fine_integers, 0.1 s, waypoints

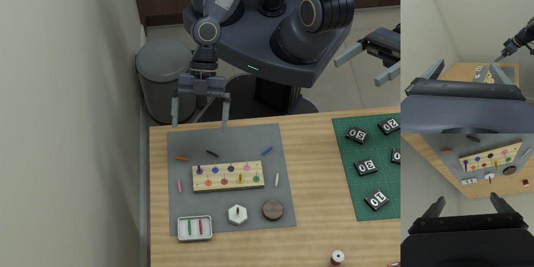R 491 92 166, 66 32 -68, -45 89 -1, 110. L 284 373 344, 93 -36 -7, -36 -84 -40, 110. Camera 987 503 1159, -41 -34 -85, -57 82 -5
49061,9224,16635,-5483,22658,2220,11000,28368,37344,34356,-21031,8753,-21220,11000

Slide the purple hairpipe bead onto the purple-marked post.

done
